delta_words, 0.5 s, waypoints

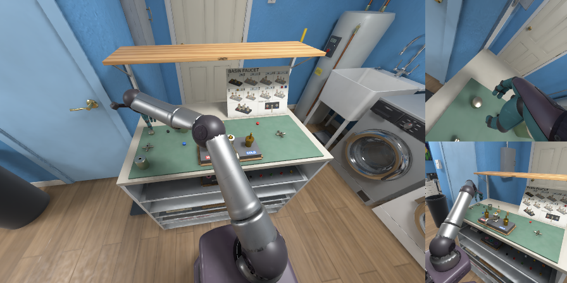R -331 490 611, 1 100 -1, -12 1 99, 48, tips 15 15 124, 24 78 126, 6 78 126, -10 40 66, -21 39 59. Base. Head -7 46. Camera 580, 0 72 70, 100 0 0

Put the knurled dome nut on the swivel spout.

R left 39 down 28 away 10 tipaway 1 ccw 6 tipleft 1 open 1t500499501i500500500m500500500r500499500l500500500 B500500500
